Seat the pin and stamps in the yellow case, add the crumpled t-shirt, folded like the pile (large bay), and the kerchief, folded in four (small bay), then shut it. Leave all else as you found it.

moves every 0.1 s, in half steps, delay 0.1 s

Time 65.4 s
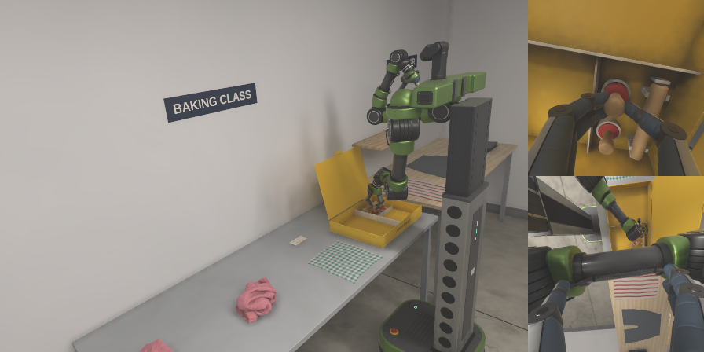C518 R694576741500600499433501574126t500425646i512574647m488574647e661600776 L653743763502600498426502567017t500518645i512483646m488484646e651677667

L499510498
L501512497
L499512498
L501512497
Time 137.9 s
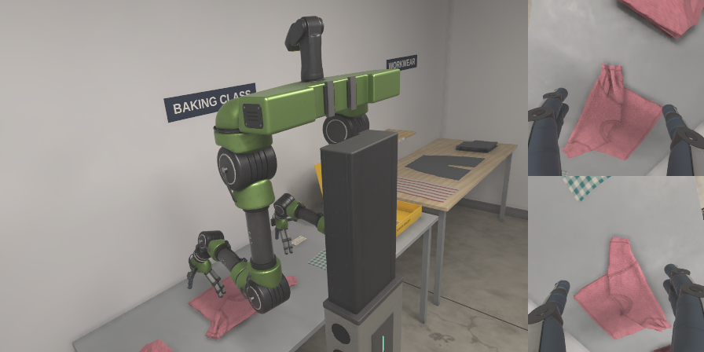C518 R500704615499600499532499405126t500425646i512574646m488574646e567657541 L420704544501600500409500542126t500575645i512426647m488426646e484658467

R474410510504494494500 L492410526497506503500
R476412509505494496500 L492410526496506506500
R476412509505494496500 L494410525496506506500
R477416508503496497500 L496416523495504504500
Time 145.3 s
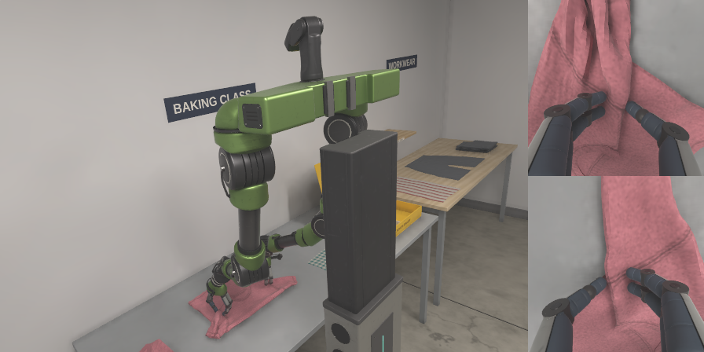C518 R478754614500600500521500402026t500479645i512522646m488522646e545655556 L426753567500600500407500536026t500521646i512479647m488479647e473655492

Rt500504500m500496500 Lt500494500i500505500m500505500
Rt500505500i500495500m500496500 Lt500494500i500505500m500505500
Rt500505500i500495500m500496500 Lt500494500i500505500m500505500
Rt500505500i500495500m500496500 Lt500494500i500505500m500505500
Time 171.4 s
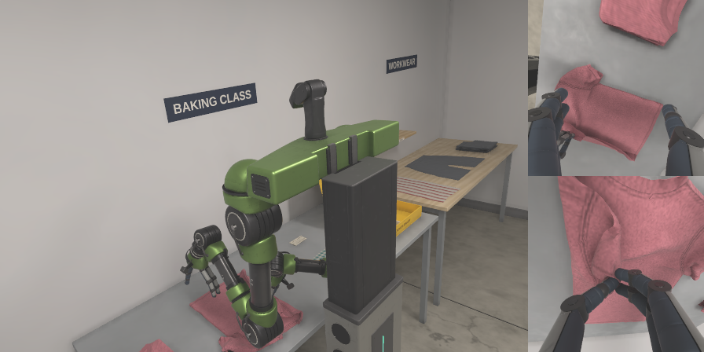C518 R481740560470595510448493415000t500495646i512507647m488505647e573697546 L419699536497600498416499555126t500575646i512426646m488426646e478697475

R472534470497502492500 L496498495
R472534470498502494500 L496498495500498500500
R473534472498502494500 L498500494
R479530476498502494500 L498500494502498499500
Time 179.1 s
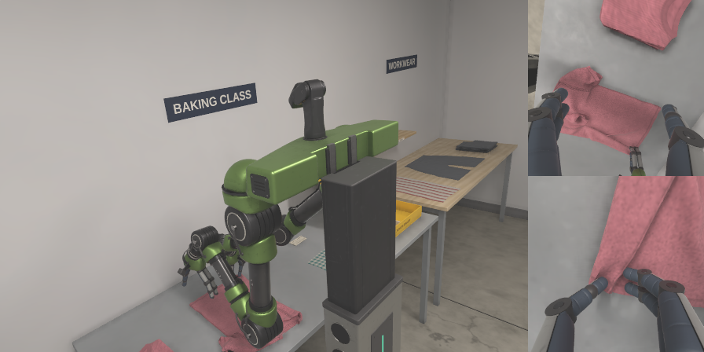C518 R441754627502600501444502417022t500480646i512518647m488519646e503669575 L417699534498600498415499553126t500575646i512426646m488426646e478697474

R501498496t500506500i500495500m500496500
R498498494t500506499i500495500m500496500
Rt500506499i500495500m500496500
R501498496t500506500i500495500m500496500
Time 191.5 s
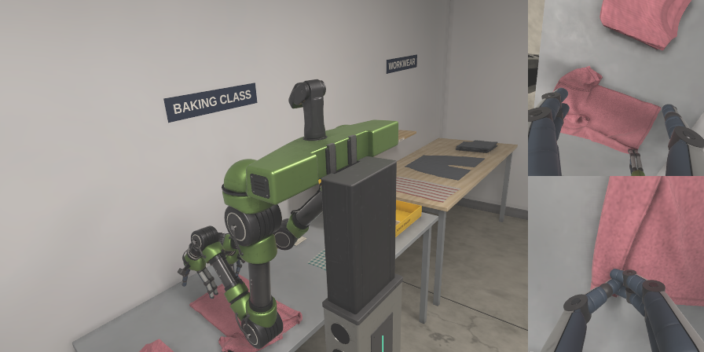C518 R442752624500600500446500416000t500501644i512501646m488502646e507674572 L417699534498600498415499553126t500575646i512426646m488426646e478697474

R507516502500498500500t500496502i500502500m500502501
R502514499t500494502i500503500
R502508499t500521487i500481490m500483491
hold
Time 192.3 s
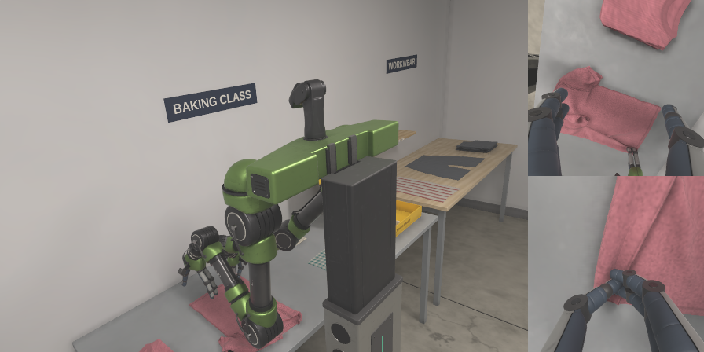C518 R442754623500600500447500415000t500501644i512500646m488502646e507674572 L417699534498600498415499553126t500575646i512426646m488426646e478697475

R490500489
R490498489
R490498489
R490498491
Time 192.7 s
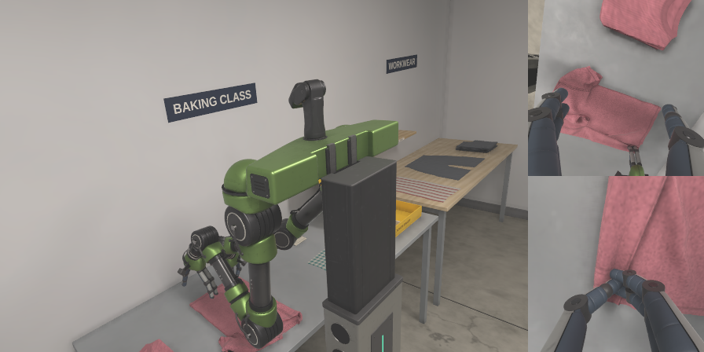C518 R439754621501600500447500415000t500501644i512500646m488502646e504672572 L417699534498600498415499553126t500575646i512426646m488426646e478697475

R494498494
hold
hold
hold
R504492499
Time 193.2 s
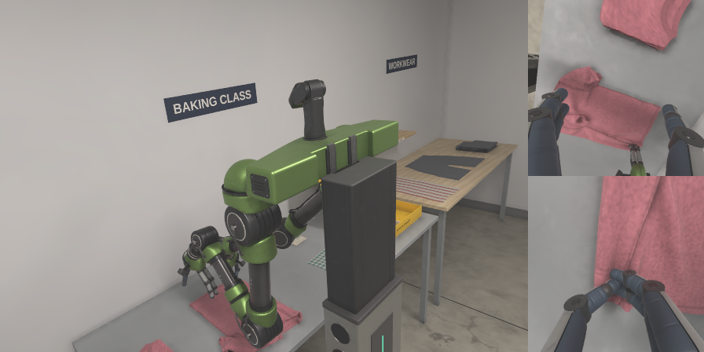C518 R438754621501600500447500415000t500501644i512500646m488502646e503671572 L417699534498600498415499553126t500575646i512426646m488426646e478697475

R504486499
R502480499
R503478497i500482490
R507464489501498502500
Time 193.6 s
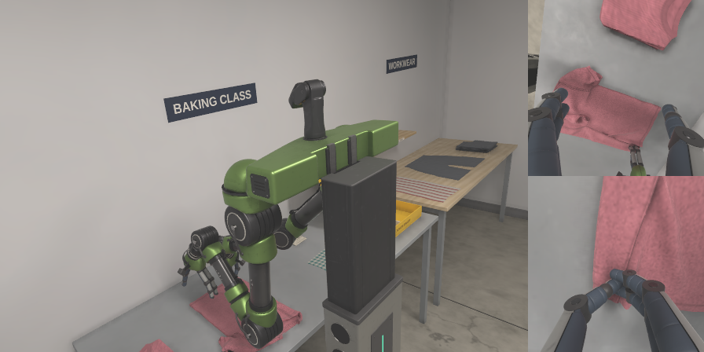C518 R438752621500600500447500415000t500501644i512500646m488502646e504672571 L417699534498600498415499553126t500575646i512426646m488426646e478697475

R511452479499496504500
R513442472500494506500
R517438464501494508500
R529442445501492508500t500494502i500504500m500502501
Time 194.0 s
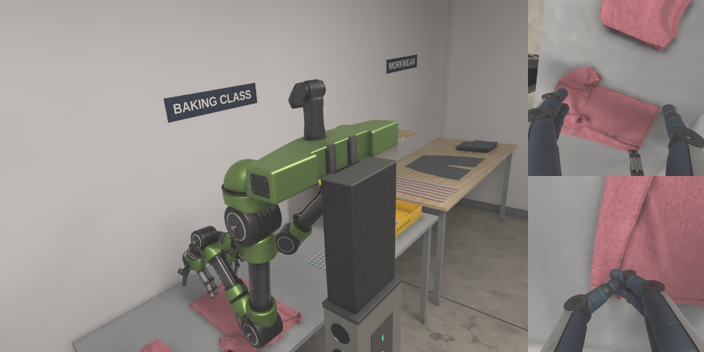C518 R439746618498600500448499414000t500501644i512500646m488502646e509677568 L417699534498600498415499553126t500575646i512426646m488426646e478697475

R540446424502488510500
R550452408502486510500t500494501
R552452403502486510500i500502500m500501500
R553452400502486510500t500498500i500501500
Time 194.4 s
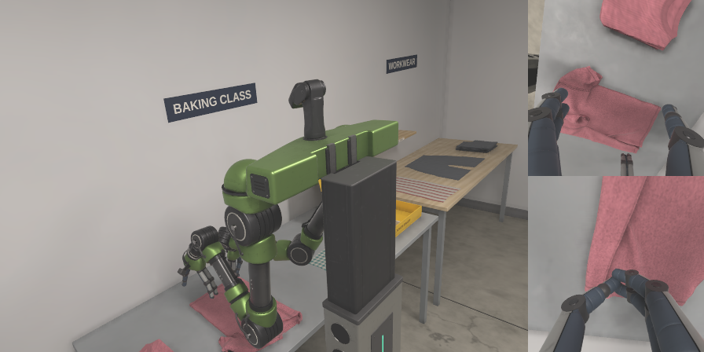C518 R445736606492600501454497411000t500497645i512503646m488504647e522686560 L417699534498600498415499553126t500575646i512426646m488426646e478697475

R550456408501488508500t500499500i500501500m500500499
R534470436500492506500i500501500m500499499
R518484468i500500499
Rt500499500i500501500
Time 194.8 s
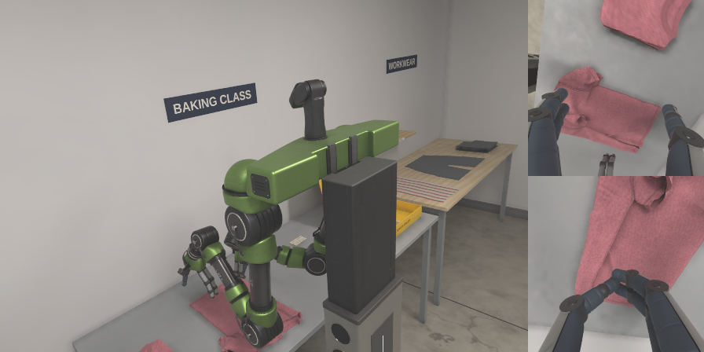C518 R453728590486599501461496408000t500497644i512503646m488504646e535693552 L417699534498600498415499553126t500575646i512426646m488426646e478697475

Ri500501500
hold
hold
hold
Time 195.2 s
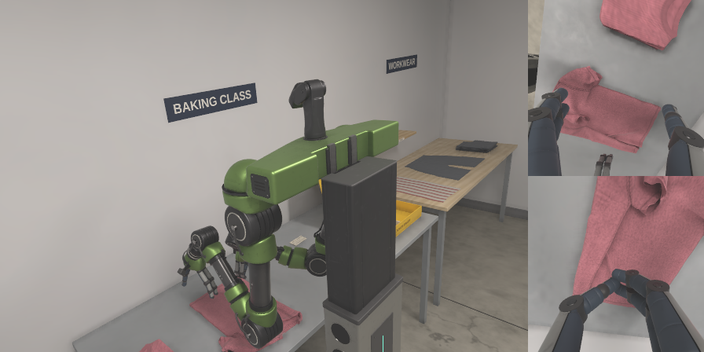C518 R453728590486599501461495408000t500497643i512503645m488503646e535693552 L417699534498600498415499553126t500575646i512426646m488426646e478697475

R532508476499502503500m500500501
R560518453498504507500t500498500m500501500
R581526437497504510500
R587528435495506510500
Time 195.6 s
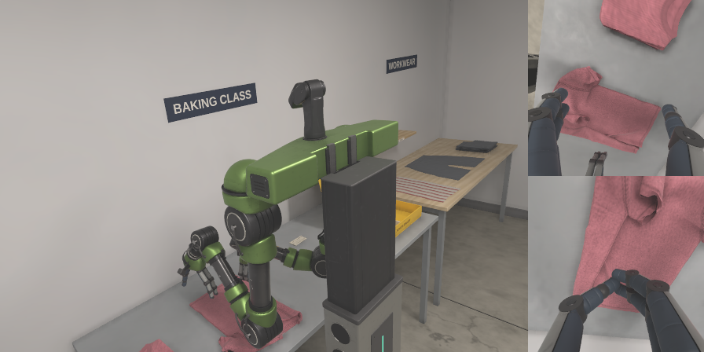C518 R461730584483599500460493409000t500497643i512503645m488504646e545695549 L417699534498600498415499553126t500575646i512426646m488426646e478697475

R589528434495506510500
R587528435495506510500i500502501
R586528433495506510500
R586528433495506510500
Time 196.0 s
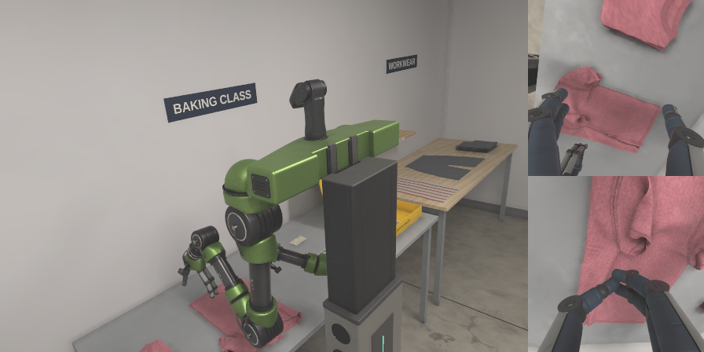C518 R476735572477597499457488410000t500496643i512503645m488504646e564697545 L417699534498600498415499553126t500575646i512426646m488426646e478697475

R586528433495506510500
R581526437495506508500t500498501
R558518455496504506500
hold
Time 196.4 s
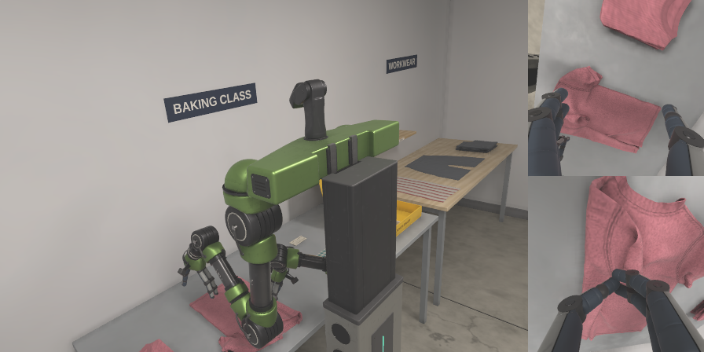C518 R488739562472596497455484412000t500496643i512503646m488504646e579696544 L417699534498600498415499553126t500575646i512426646m488426646e478697475

hold
hold
Rt500498500
hold
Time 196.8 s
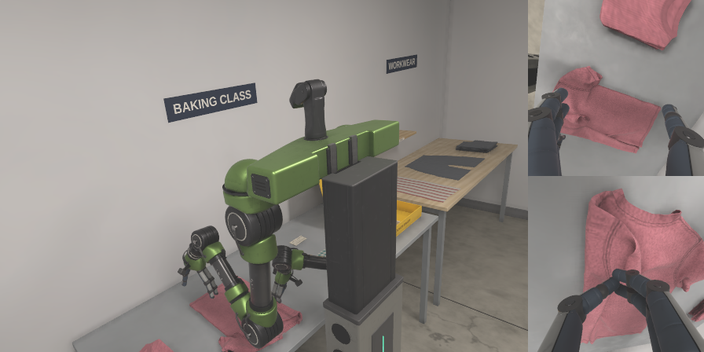C518 R490740561471596497455483413000t500496643i512504646m488504646e584695545 L417699534498600498415499553126t500575646i512426646m488426646e478697475

hold
R499514496496508499500
R492528496489514498500
R490538495486520497500
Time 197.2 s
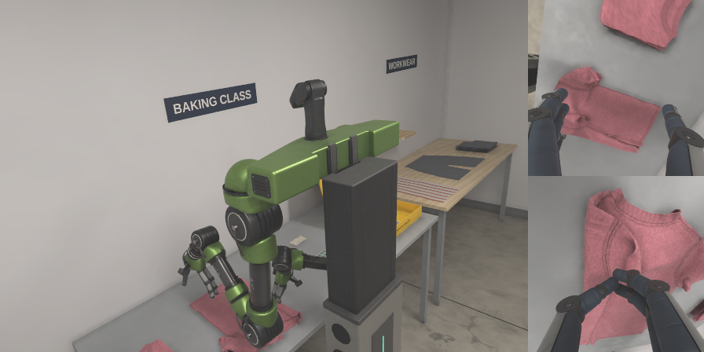C518 R490742560472596495451481415000t500495643i512504646m488504646e582695544 L417699534498600498415499553126t500575646i512426646m488426646e478697475

R488540496483520495500
R490534495
R494530496t500500501
R494524496m500500501
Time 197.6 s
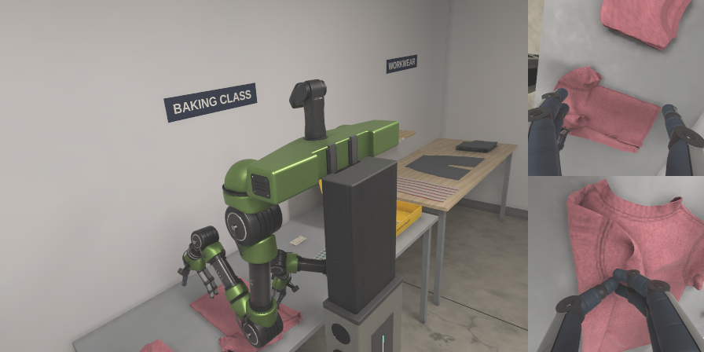C518 R488748560473596491444476421000t500495643i512505646m488504646e579696544 L417699534498600498415499553126t500575646i512426646m488426646e478697475

R494520494i500499500m500499500
R490514489t500501500
R485506482
R483502476
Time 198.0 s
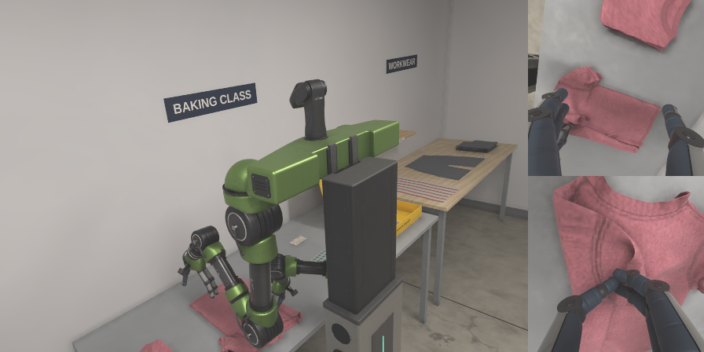C518 R486752558473596491444476421000t500495644i512504646m488504646e577696544 L417699534498600498415499553126t500575646i512426646m488426646e478697475

R482500475
R482500475t500512496i500489496m500493497
R482500475t500520490i500482492m500486493
R482500475t500523488i500480490m500483491
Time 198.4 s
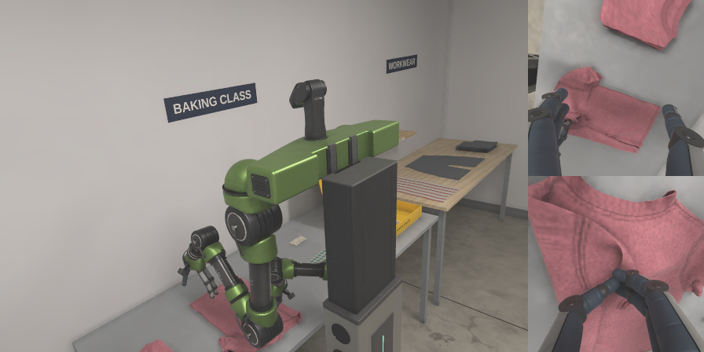C518 R483752555473596491444476421000t500498643i512503646m488503646e574696545 L417699534498600498415499553126t500575646i512426646m488426646e478697475

R482500475
R482498475
R484498474i500481491
R486500473t500519489
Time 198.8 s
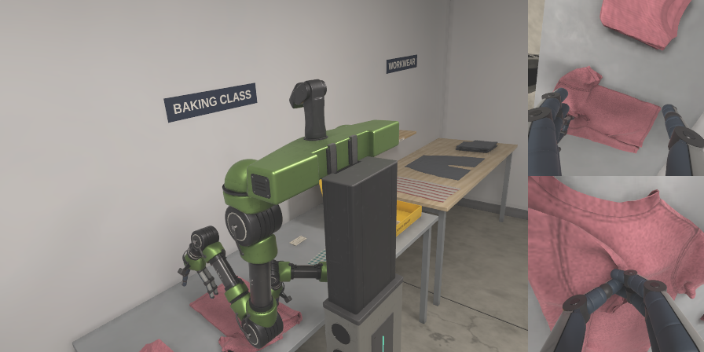C518 R479752550473596491444477421000t500501643i512501646m488503646e570697546 L417699534498600498415499553126t500575646i512426646m488426646e478697475

R486500473i500481490
R486500473
R486500473
R486500473
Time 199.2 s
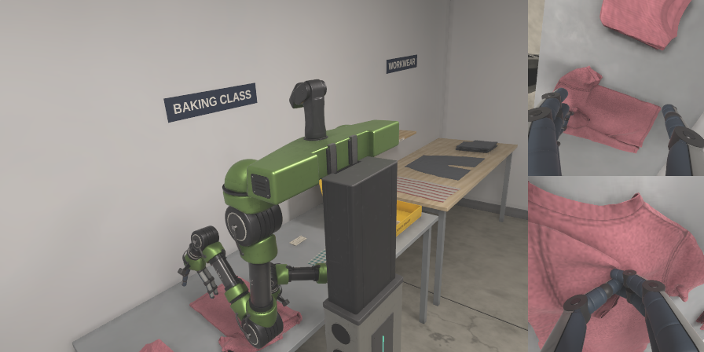C518 R476752545473596491444477421000t500501643i512501647m488503646e567697546 L417699534498600498415499553126t500575646i512426646m488426646e478697475

R484500474
R484498474
R486500473
R486500473
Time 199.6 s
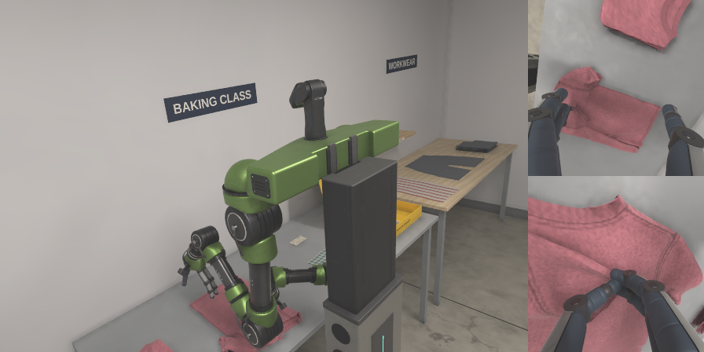C518 R474752541473596491444477421000t500501643i512501647m488503646e564697545 L417699534498600498415499553126t500575646i512426646m488426646e478697475

R486500473
R491500482
hold
hold
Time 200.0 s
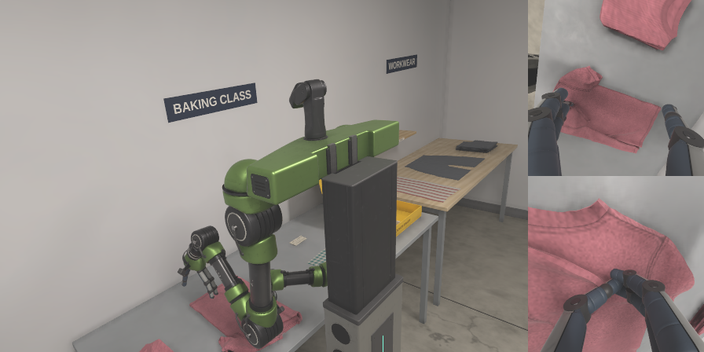C518 R472752537473596491444477421000t500501643i512501647m488503646e561697545 L417699534498600498415499553126t500575646i512426646m488426646e478697475

R502498499
Rt500494502i500503500m500501501
Rt500493502i500504500m500502501
hold
hold
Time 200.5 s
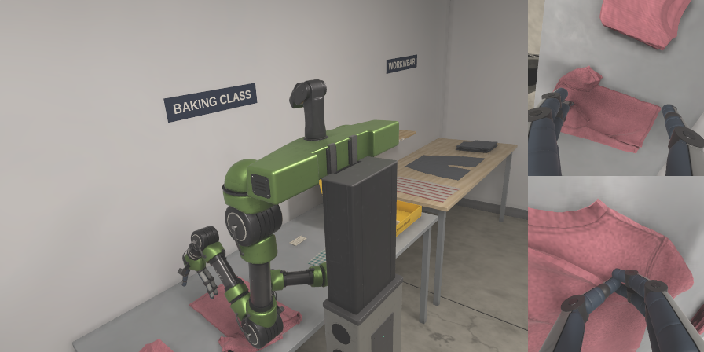C518 R472752537473596491444476421000t500497644i512504646m488504646e561697545 L417699534498600498415499553126t500575646i512426646m488426646e478697475

Rt500498500i500500499m500499499
Rt500499500
Rm500498500
R502496499t500499500m500499500 L504502499500498500500t500494500i500506500m500506500
R501486502t500492501i500507501m500506500 L508514493502488499500t500488500i500513500m500512500
R500474506t500483501i500516501m500514500 L514528486504478499500i500512500m500512500
R501468508t500481501i500518501m500517500 L519536482506472500500t500490500i500511500m500511500
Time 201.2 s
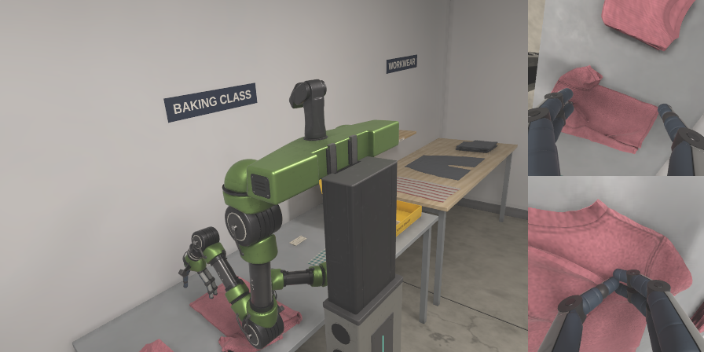C518 R472751537473596491444476421000t500493644i512507646m488506646e561697545 L418700533498600499413499550114t500566646i512436647m488435647e479697474

R497466516t500485501i500515501m500515501 L521538482506470500500t500490500i500512500m500511500
R489464540503498503500i500508500m500509500 L519538482506470500500t500489500i500512500m500511500
R479462565506498504500 L519538482506470500500t500490500i500512500m500511500
R474462582508496505500 L517538483506470500500t500490500i500512500m500511500
